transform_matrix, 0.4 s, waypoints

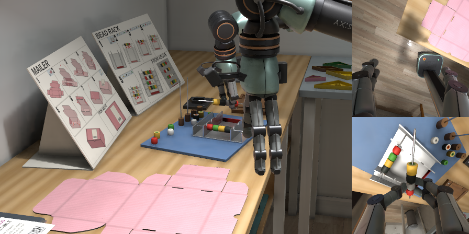R 310 -382 103, -13 -22 -97, 17 -97 20, 11, tips 0 -14 145, 12 15 146, -12 13 146. L 397 364 261, 0 0 -100, 0 -100 0, 126, tips 0 75 145, 12 -74 147, -12 -74 147. Base. Camera 586 1206 599, -7 -95 -32, -100 8 -2
right matrix: 0.978 0.166 -0.131 0.310 0.135 -0.967 -0.218 -0.382 -0.162 0.196 -0.967 0.103; gripper: 0.011; thumb: 0.000 -0.014 0.145; index: 0.012 0.015 0.146; middle: -0.012 0.013 0.146
left matrix: 1.000 0.000 -0.002 0.397 0.000 -1.000 -0.002 0.364 -0.002 0.002 -1.000 0.261; gripper: 0.126; thumb: 0.000 0.075 0.145; index: 0.012 -0.074 0.147; middle: -0.012 -0.074 0.147
base: 0.000 0.000 0.000

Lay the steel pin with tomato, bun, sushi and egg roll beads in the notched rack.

right matrix: 0.919 -0.356 -0.168 0.307 -0.339 -0.933 0.118 -0.364 -0.198 -0.051 -0.979 0.089; gripper: 0.000; thumb: 0.000 -0.006 0.142; index: 0.012 0.010 0.144; middle: -0.012 0.007 0.144
left matrix: 1.000 0.000 -0.002 0.396 0.000 -1.000 -0.001 0.363 -0.002 0.001 -1.000 0.261
